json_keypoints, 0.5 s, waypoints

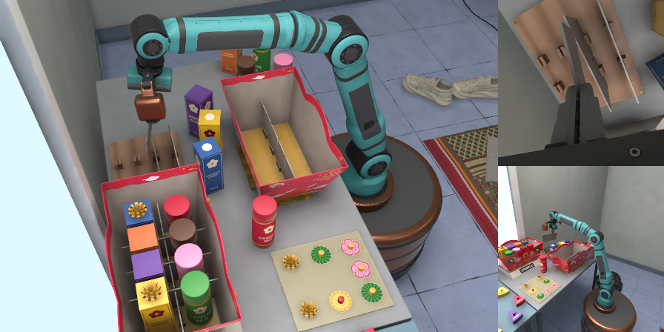R 786 -234 234, 12 -5 -99, -83 55 -13, 2. Base. Camera 1160 734 1188, -38 -51 -77, -81 59 1
{"arm": {"points": [772.3, -227.9, 353.1, 795.3, -240.2, 235.5, 777.3, -228.4, 232.7]}, "base": [0.0, 0.0, 0.000]}

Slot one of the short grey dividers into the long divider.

{"arm": {"points": [612.6, -164.2, 412.6, 623.4, -177.0, 293.4, 616.9, -158.0, 292.4]}, "base": [0.1, 0.0, 0.000]}
